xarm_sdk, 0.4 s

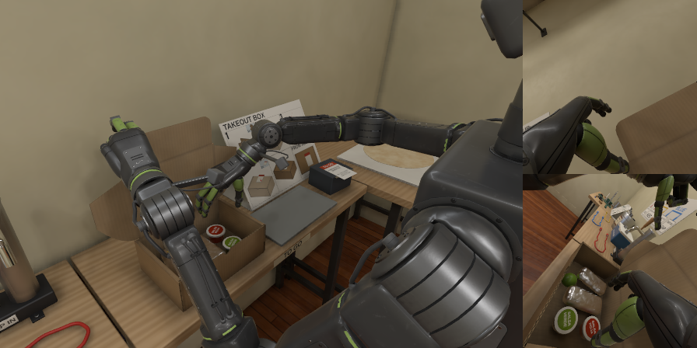R 546 81 941, 15 12 -98, 20 97 15, 88, tips 15 -5 125, 24 98 125, 6 98 125, -10 40 64, -22 39 59. L 595 263 1142, 88 -21 -43, -44 -1 -90, 89, tips 15 5 124, 24 -99 125, 6 -99 125, -10 -40 66, -21 -39 60. Base. Camera 23 506 1412, 59 -65 -49, -73 -68 2
right.set_servo_cartesian([545.8, 80.6, 940.7, 171.3, 7.2, 167.1])
right.set_gripper_position(780)
right.move_thumb(14.5, -5.0, 124.6)
right.move_index(23.6, 97.8, 125.3)
right.move_middle(6.1, 98.4, 125.3)
right.move_ring(-9.9, 40.1, 63.8)
right.move_little(-21.6, 39.2, 58.9)
left.set_servo_cartesian([594.6, 262.8, 1142.2, -115.5, -6.0, -100.8])
left.set_gripper_position(784)
left.move_thumb(15.3, 4.9, 124.2)
left.move_index(23.6, -98.6, 125.4)
left.move_middle(6.0, -98.8, 125.3)
left.move_ring(-9.6, -40.3, 66.4)
left.move_little(-21.5, -39.4, 60.0)
base.move(0.0, 0.0, 0.0)

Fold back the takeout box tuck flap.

right.set_servo_cartesian([544.2, 53.6, 962.5, 173.6, 6.2, 155.8])
right.set_gripper_position(784)
right.move_thumb(14.6, -5.0, 124.7)
right.move_index(23.6, 98.0, 125.2)
right.move_middle(6.0, 98.9, 125.6)
right.move_ring(-9.9, 40.1, 65.8)
right.move_little(-21.5, 38.6, 59.5)
left.set_servo_cartesian([625.7, 213.8, 1134.5, -112.6, -2.2, -94.1])
left.set_gripper_position(780)
left.move_thumb(15.2, 5.0, 124.2)
left.move_index(23.9, -98.4, 125.4)
left.move_middle(6.0, -98.4, 125.3)
left.move_ring(-9.6, -40.3, 66.5)
left.move_little(-21.3, -39.4, 60.1)
base.move(0.0, 0.1, 0.0)
